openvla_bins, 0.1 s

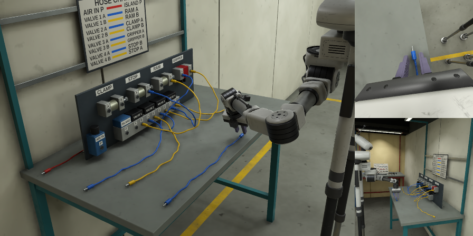R 283 54 1639, 31 61 73, 83 20 -52, 26. Base. Camera 769, -4 -91 -41

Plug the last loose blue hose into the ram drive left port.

128 133 130 128 129 129 60 128 128 128
